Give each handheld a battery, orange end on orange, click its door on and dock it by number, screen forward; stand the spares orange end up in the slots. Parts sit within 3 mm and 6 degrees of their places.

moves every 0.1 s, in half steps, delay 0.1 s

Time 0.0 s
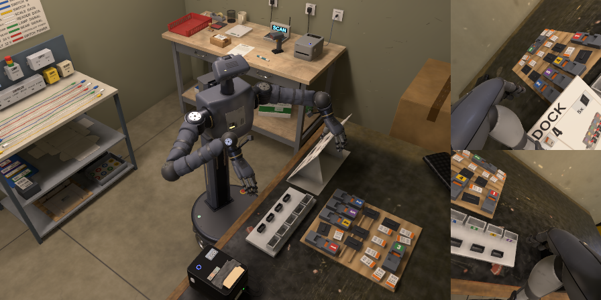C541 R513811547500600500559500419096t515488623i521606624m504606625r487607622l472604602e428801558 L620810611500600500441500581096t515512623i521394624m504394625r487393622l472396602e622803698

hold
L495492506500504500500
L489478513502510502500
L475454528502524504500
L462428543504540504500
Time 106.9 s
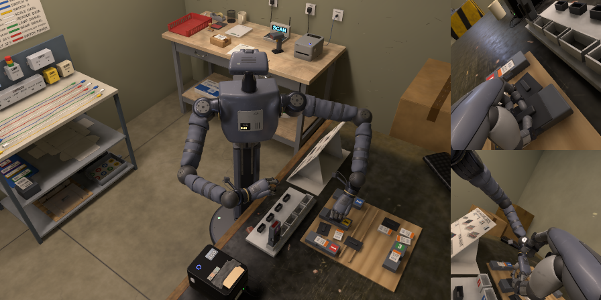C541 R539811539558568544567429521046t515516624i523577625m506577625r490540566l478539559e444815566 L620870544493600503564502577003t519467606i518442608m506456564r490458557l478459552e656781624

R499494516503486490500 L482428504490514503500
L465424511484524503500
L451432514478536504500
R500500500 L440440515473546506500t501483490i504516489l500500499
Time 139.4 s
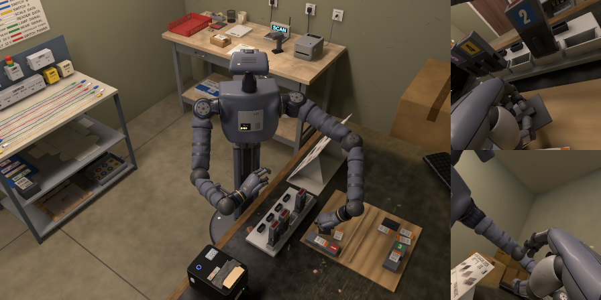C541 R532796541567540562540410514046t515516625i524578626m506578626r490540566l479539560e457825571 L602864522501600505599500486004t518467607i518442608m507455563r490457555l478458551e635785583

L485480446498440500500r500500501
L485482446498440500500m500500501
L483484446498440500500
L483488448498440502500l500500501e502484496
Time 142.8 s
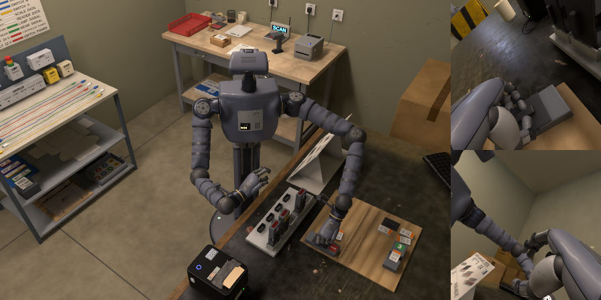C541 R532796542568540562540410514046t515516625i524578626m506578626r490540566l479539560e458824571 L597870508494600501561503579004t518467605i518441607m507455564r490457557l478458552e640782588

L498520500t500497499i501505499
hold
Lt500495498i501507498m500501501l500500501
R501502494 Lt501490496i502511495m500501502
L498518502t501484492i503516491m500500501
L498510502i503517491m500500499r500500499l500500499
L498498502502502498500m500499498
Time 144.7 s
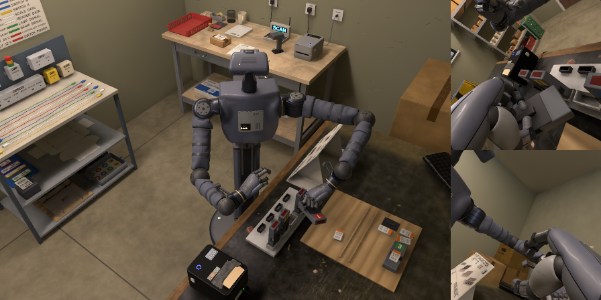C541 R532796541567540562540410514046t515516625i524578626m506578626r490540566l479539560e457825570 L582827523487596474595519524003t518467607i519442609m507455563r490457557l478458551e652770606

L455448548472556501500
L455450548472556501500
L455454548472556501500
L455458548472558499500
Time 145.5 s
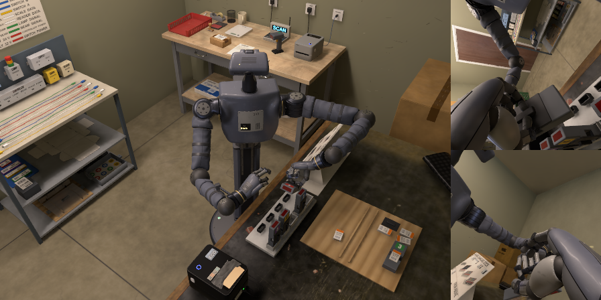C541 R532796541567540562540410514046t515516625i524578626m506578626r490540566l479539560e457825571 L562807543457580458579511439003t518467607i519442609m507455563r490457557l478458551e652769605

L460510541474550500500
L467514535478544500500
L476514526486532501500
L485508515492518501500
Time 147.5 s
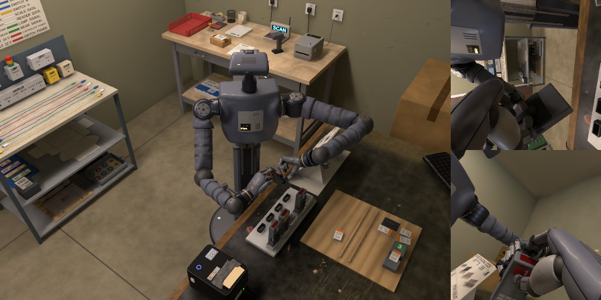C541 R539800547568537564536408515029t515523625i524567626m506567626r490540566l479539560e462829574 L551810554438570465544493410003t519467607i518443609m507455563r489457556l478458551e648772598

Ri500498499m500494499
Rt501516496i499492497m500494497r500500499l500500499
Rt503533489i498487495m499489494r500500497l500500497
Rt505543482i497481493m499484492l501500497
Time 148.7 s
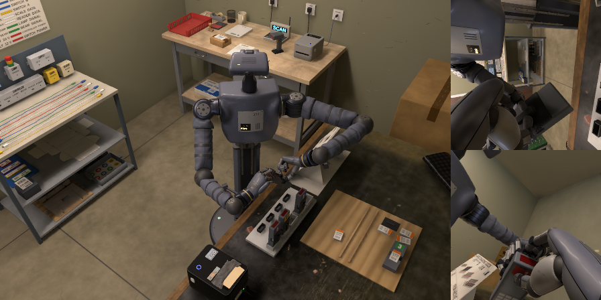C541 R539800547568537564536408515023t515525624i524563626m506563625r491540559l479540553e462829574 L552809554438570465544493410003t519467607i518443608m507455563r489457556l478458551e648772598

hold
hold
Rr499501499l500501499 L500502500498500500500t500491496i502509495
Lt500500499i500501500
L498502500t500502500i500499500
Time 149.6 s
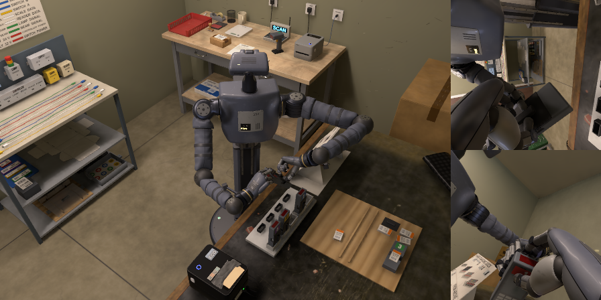C541 R539800547568537563536408515023t516525624i524563626m506563625r490543556l478541551e462829574 L551810554438570464544493410008t519470607i518440608m507455563r489457556l478458551e648772599

R506470505502504500500 L511486507t498507500i499490500m500502507r500501504l501501503
R509446509502508502500 L523470510502496498500t498504499i499494500m500501507r501503504l501502505
R515422511501510506500e485482485 L537454515508488499500t499499499i500498500m499500506r501501505l501501506
R519398514503514506500e467464469 L553436513514474497500t500494498i501505499m500500502r500501504l501501504
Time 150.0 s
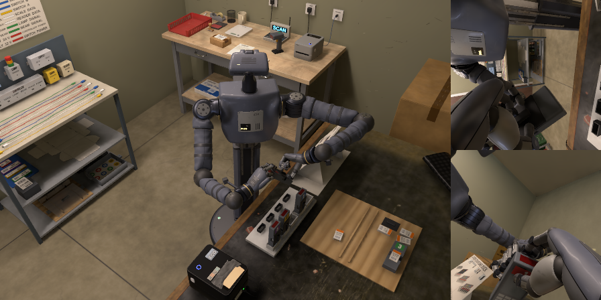C541 R540792548569538561539409513023t516525624i524563626m506563625r490543556l478541551e461828574 L555805555439571464546494411021t517479606i517430607m507457572r490460562l478460556e650771601

R521384514505516507500e469456463 L565422510520460496500t501488497i502511497m500500498r500499500l500500499
R523386516507520509500e477454464 L572414502529446495500t502484495i503516494r500500497l500500497
R528396521507522513500e475448464 L577414497535436493500t502487496m500500497r500500497l501500497
R538418524507528517500e469446467 L579420493537432493500t499507503i498492504m500500502r500500502l500500502
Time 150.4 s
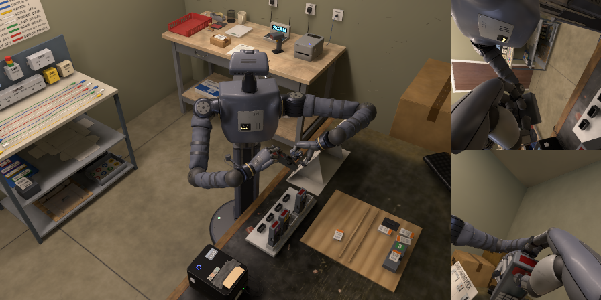C541 R546769551573542553547412505023t515525624i524563625m506563625r490543556l478541551e456819566 L570789556454579460572506430000t518464602i520443602m506457571r490460563l479461557e655766614

R546442528508534521500 L577426493537432493500t499512505l500500502
R553474533510540523500 L575434493535432493500t499511504r500500502
R559500537510544525500 L571442492535436493500m500499502r500500502l500500502
R557522535510542525500 L561454493529446495500
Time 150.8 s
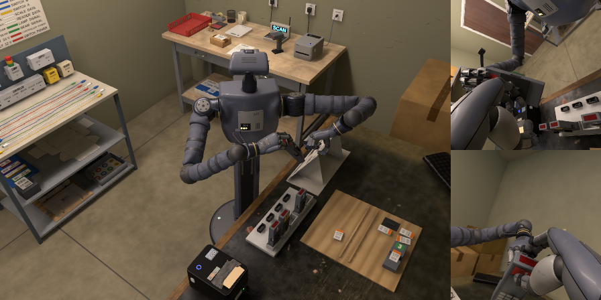C541 R556759557576552537561422486023t515525624i524563625m506563625r490543556l478541551e448806559 L587774555478591466596515476014t517473606i517433608m506457573r490460565l479461558e657763624

R551534533508538523500e478424476 L551466493523456494500m500500501
R549546531508536521500 L543476494520464496500
R550566529508536523500 L531484495516472497500
R552586527508536523500 L522490496510480497500
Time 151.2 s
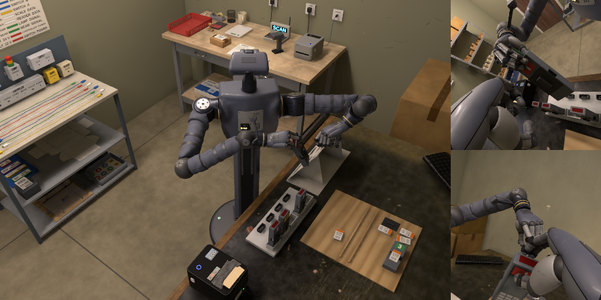C541 R567768564574564521566434465022t515525624i524563625m506563625r490543556l478541551e444793554 L598768554489597477599513510015t517474607i517432608m507457574r490460566l478461560e657761626

R544598522507532517500 L512494499
R532606519505524512500
R523612514503518512500 L498500502500500500500
R519614514503516510500
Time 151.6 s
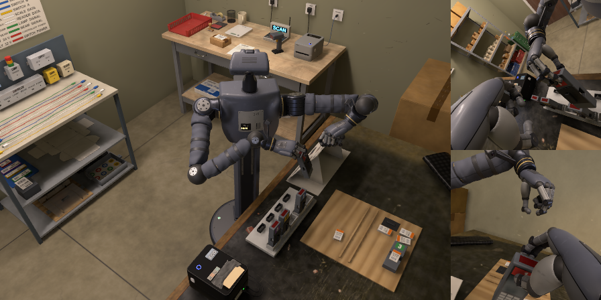C541 R576790568569572509565445448022t515525624i524562625m506563625r490543556l478541551e457806557 L601767554492597479598512516015t517474607i517432608m507457574r490460566l478461560e657761626

R519616512503514508500e514570545
R521614514503512508500t506540482m499485493e510564547
R519602512501512508500e510556547
R515586511501510506500
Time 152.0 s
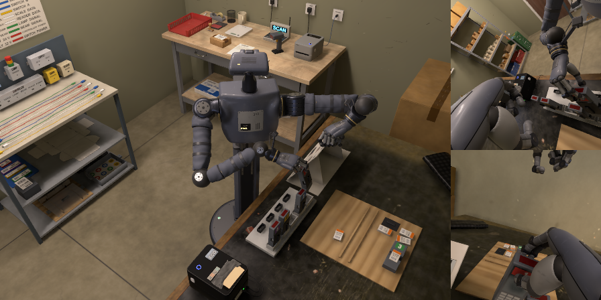C541 R580815571564576505563450440022t515525624i524562625m506563625r490543556l478541551e460821567 L601767554492598480598512516015t517474607i517432608m507457574r490460566l478461560e657761626

R507560507502508504500
R504536504502504504500
R502516502500502502500 L498498500
hold
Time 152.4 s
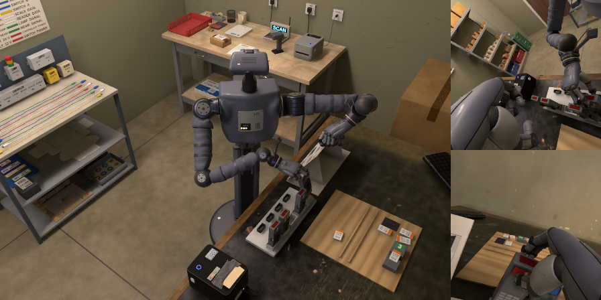C541 R582827572562579502562453437022t515525624i524563625m507563625r490543556l478541551e462829574 L601767554492598479598512516015t517474607i517432608m507457574r490460566l478461560e657761626

hold
hold
R502504502496502502500
R504510504490504501500
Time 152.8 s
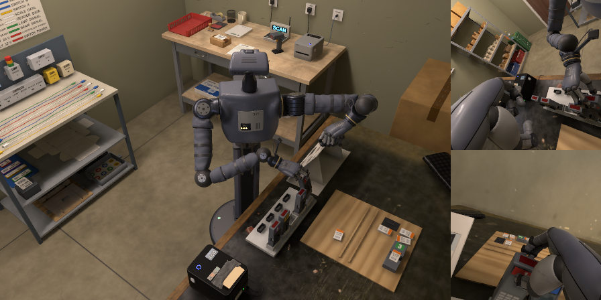C541 R582827572562579501562453437022t515525624i524563625m507563625r490543556l478541551e462829575 L601767554492598479598512516015t517474607i517432608m507457574r490460566l478461560e657761626

R505516507488504501500
R505516507490504501500
R502514504494504499500
R498510502496502500500
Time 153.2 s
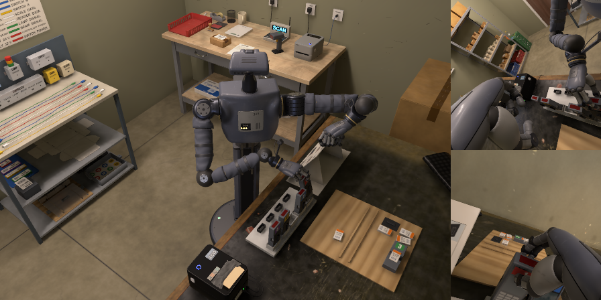C541 R584830573561579494560449439022t515525624i524563625m507563625r490543556l478541551e463832578 L601767554492598479598512516015t517474607i517432608m507457574r490460566l478461560e657761626

R492506499
R486502499
R484502499t507540482
R486500499502500500500
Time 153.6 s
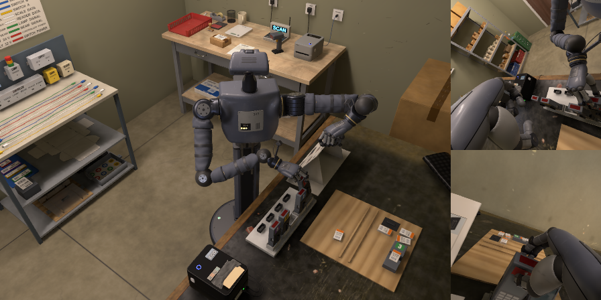C541 R582832572561579493560448439022t515525624i524563625m507563625r490543556l478541551e462833579 L601767554492598479598512516015t517474607i517432608m507457574r490460566l478461560e657761626

R502500496503498508500
R521504492506498519500e535470463
R533508491508498525500e556464459
R537510493506500527500e561464467
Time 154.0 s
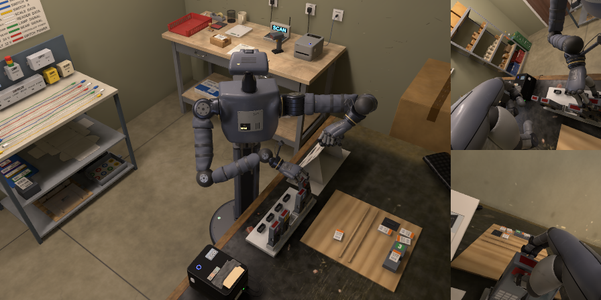C541 R583833571554584496565455438022t516525624i524562625m507563625r490543556l478541551e464830576 L600767554492598479598512516015t517474607i517432608m507457574r490460566l478461560e657761626

R534508497504500524500e560466475
R530506499504500520500e553462473
R518504498503500512500e532472479
hold
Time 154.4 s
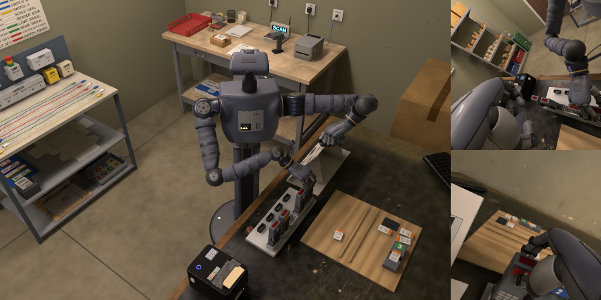C541 R590836570540592499571468437022t516525624i524562625m507563625r490543556l478541551e476823570 L601767554492598479598512516015t517474607i517432608m507457574r490460566l478461560e657761626

hold
R498496502
hold
R500504502e498496496
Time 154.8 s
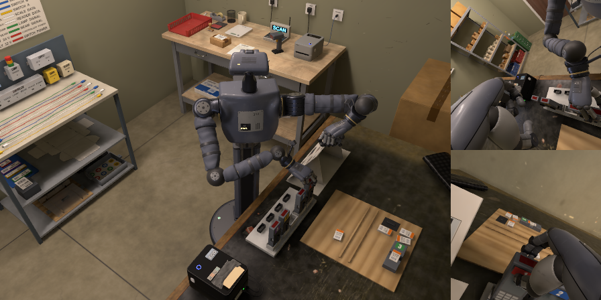C541 R590836570539592499571469437022t516525624i524562625m507563625r490543556l478541551e477821569 L601767554492598479598512516015t517474607i517432608m507457574r490460566l478461560e657761626

R502514500t504531489i497485495m499489496e497492494
R502516498t501511498i499495499m500496499e497490492
R500514500t500499500i500501500m500501500e497490492
Rt500498500i500502500m500502500
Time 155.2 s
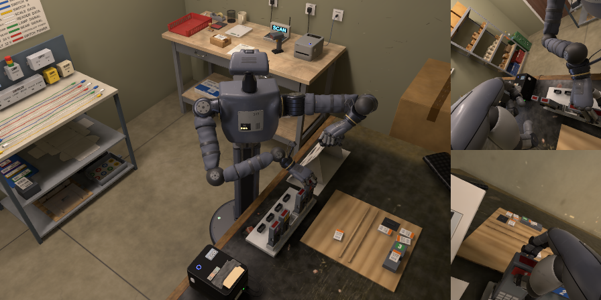C541 R591838570539592499571469437024t516524625i524563626m507563625r490543556l478541551e477820568 L601767554492598479598512516015t517474607i517432608m507457574r490460566l478461560e657761626

R498504500t500498500i500503500m500503500
Rt500497500i500504500m500504500
R500500498t500492500i500510500m500510500r500498504l500500503
R500492500t500495500l500499503e501488492
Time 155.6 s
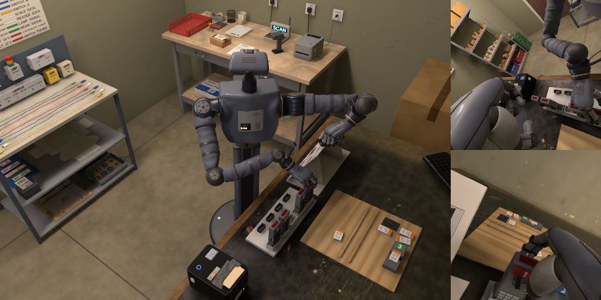C541 R591839570539592499571469437032t516521625i524567626m507567625r490543556l478541551e477819567 L601767554492598479598512516015t517474607i517432608m507457574r490460566l478461560e657761626

R498482500t500498500r500498507l501498506e501478484
R490464499t500501500i499502500l500499503e498466474
R476450496502500502500r500500504e489446461
R451440490503500506500t499501500r500500502l500500502e468440459
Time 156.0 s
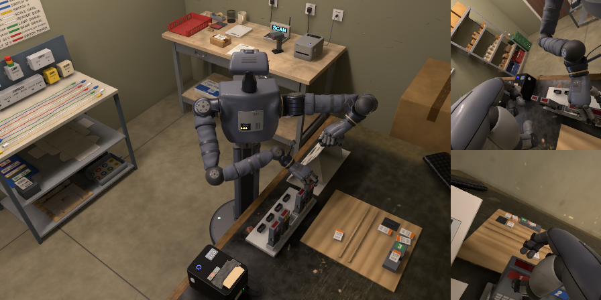C541 R589834570539592499571469437043t516517625i524575626m507575625r490540563l478540556e477815564 L601767554492598479598512516015t517474607i517432608m507457574r490460566l478461560e657761626

R425436483503500508500r500500502e445448465
R399442479501500508500r500500502e420458473
R386452476501498510500l500500502e402456477
R390466476499498510500e402472493
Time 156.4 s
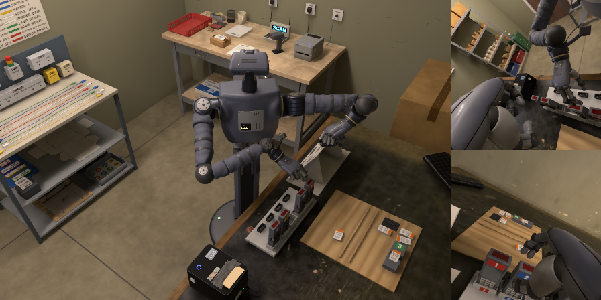C541 R572822566534594500573474436042t515518625i523575626m507575625r490540566l478540558e466804556 L601767554492598479598512516015t517474607i517432608m507457574r490460566l478461560e657761626

R403478479499498510500e411480502
R431490488499498508500e435488506
R459494492497498506500l501499500
R480498496
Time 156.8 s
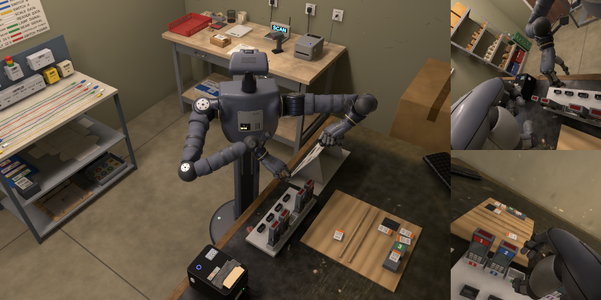C541 R554817563529596500575477438042t515518625i523575626m507575625r490541566l478540559e447799556 L600766554492598479598512516015t517474607i517432608m507457574r490460566l478461560e657761626

hold
hold
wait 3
R500502500
hold
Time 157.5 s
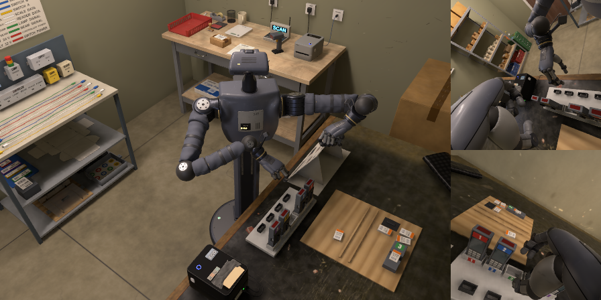C541 R552817562528596499575478438042t515518625i523575626m507575625r490540566l479539559e445798556 L601767554492598479598512516015t517474607i517432608m507457574r490460566l478461560e657761626

hold
hold
B500500495
B500500481
R498500500 L498500500 B500500462
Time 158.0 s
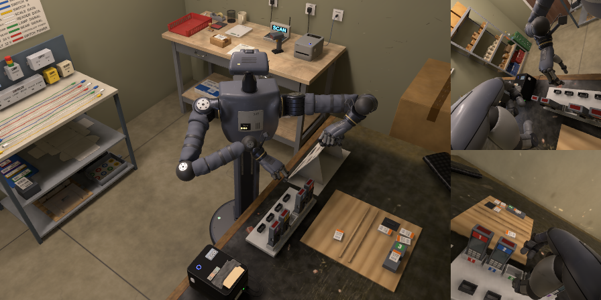C541 R552817562528596499575478438042t515518625i523575626m507575625r490540566l479539559e445799556 L600767554492597479598512516015t517474607i517432608m507457574r490460566l478461560e657761625

L494500497 B500500447
R494500497 B500500441
L494500497 B500500444
B500500455
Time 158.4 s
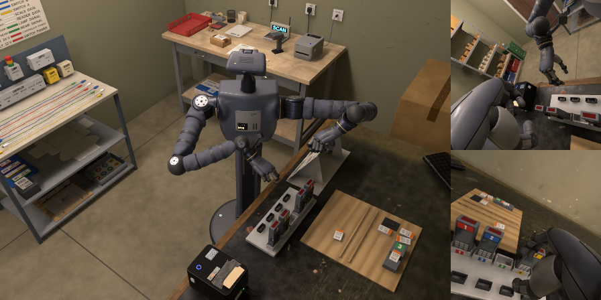C541 R539818558527596495566478428042t515518625i523575626m507575625r490540566l479539559e432799568 L586767543489598481599512502015t517474607i517432608m507457574r490460566l478461560e652761606

B500500473
hold
L508500503
R504500500
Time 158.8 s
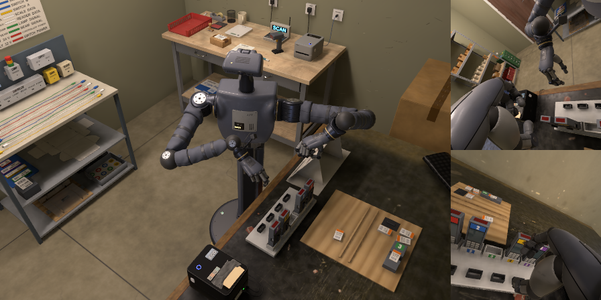C541 R530817557527596493559478422042t515518625i523575626m507575625r490540566l479539559e425799576 L575767537487598482599512493015t517474607i517432608m507457574r490460566l478461560e647761594

hold
hold
hold
hold
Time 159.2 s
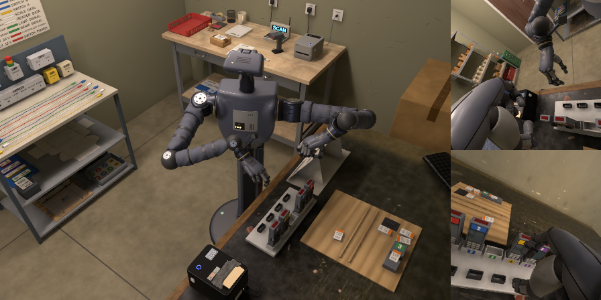C541 R531818557527596493559478422042t515518625i523575626m507575625r490540566l479539559e425799575 L576767538487597482599512493015t517474607i517432608m507457574r490460566l478461560e648761595

hold
R500504500 L500504500
R500514500e500514500 L500514500e500514500
R500524500e500526500 L500524500e500526500
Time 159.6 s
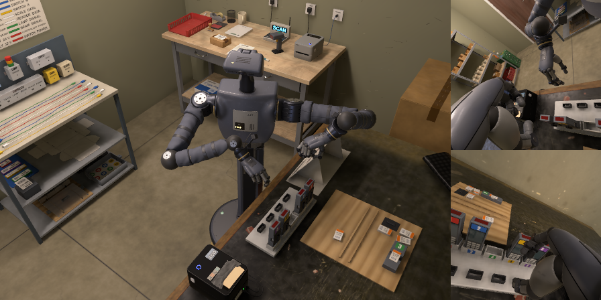C541 R531818557527596493559478423042t515518625i523575626m507575625r490540566l479539559e425799575 L576767538487597482599512493015t517474607i517432608m507457574r490460566l478461560e648761595

R500526500e500526498 L500524500e500528498
R500514500e500514498 L500514500
hold
hold
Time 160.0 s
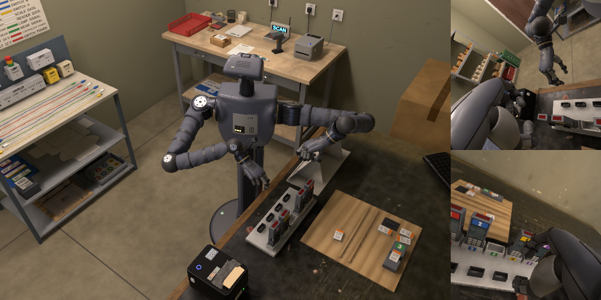C541 R531822556527596493559478422042t515518625i523575626m507575625r490540566l479539559e425803575 L576772537487598482599512494015t517474607i517432608m507457574r490460566l478461560e648766595

hold
hold
L506506499506494501500
L516512497512484499500
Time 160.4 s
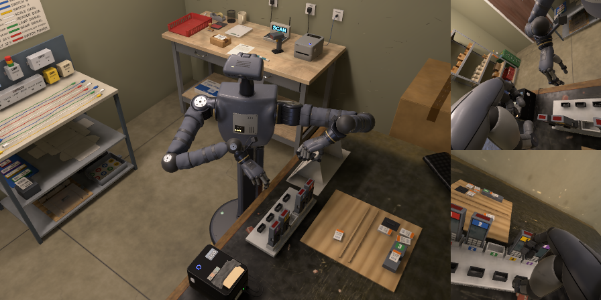C541 R531822557527596493559478422042t515518625i523575626m507575625r490540566l479539559e425803575 L576771538487598482599512494015t517474607i517432608m507457574r490460566l478461560e648766595

L530520497522470498500
L543530496532458497500
L555538493540448498500
L563544492545440496500
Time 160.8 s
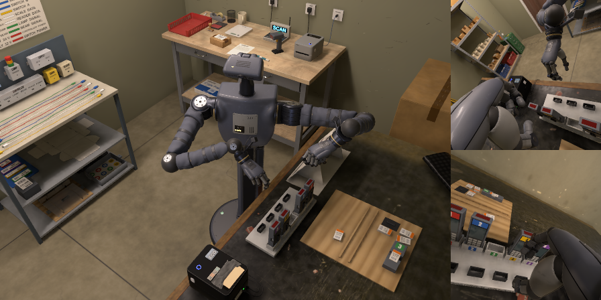C541 R531822557527596493559478422042t515518625i523575626m507575625r490540566l479539559e425803575 L584777538491600499597509520015t517474607i517432608m507457574r490460566l478461560e649768598

L567548492549436496500
L567548492549436496500
L569548492547436494500
L569550492545436492500
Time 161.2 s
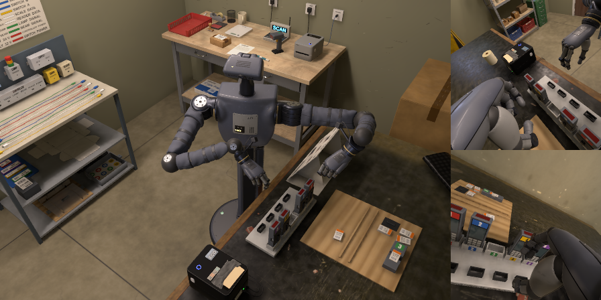C541 R531822557527596493559478422042t515518625i523575626m507575625r490540566l479539559e425803575 L598787537486595529577492563015t517474607i517432608m507457574r490460566l478461560e651770603

L569554494543434492500
L569556494539432489500
L571556496537432487500
L568556498537432487500
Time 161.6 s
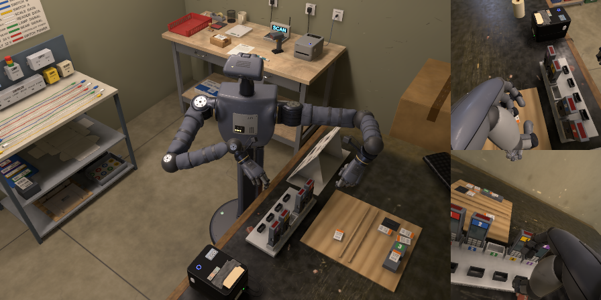C541 R531822557527596493559478422042t515518625i523575626m507575625r490540566l479539559e425803575 L612798536472584547538464585015t517474607i517432608m507457574r490460566l478461560e652772608

L570556498537432487500
L570558498535430485500
L570558498534430483500
L570558500532430481500
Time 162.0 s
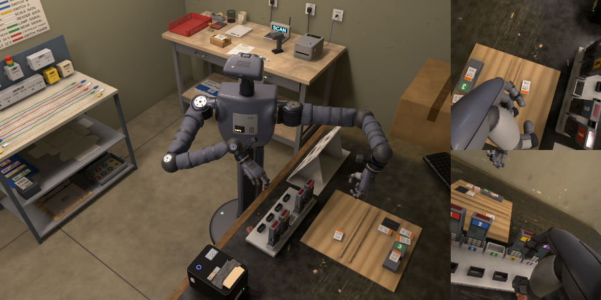C541 R531822557527596493559478422042t515518625i523575626m507575625r490540566l479539559e425803575 L627810536454573550490440579015t517474607i517432608m507457574r490460566l478461560e652772610

L570558500528430478500
L568560502524430476500
L568560502523428472500
L568560502523428470500
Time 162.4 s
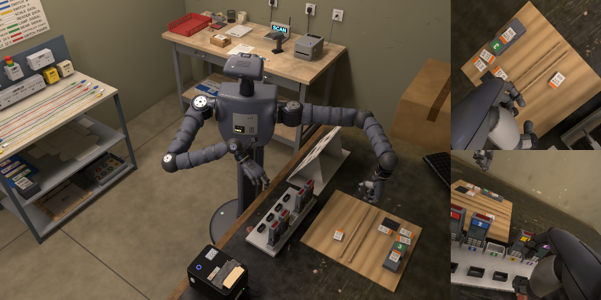C541 R531822557527596493559478422042t515518625i523575626m507575625r490540566l479539559e425803575 L642823536442572537445432548015t517474607i517432608m507457574r490460566l478461560e652773611

L568558502521430470500
L568560502519430470500
L566562502515430467500
L566564502511432463500
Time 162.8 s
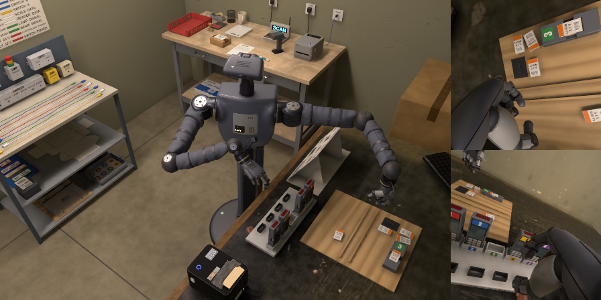C541 R531822557527596493559478422042t515518625i523575626m507575625r490540566l479539559e425803575 L657836536444581518418443500015t517474607i517432608m507457574r490460566l478461560e652773608

L564566502508434457500
Re500498500 L564568502506434452500e489506463
L564568500504436450500
L562566498502438452500
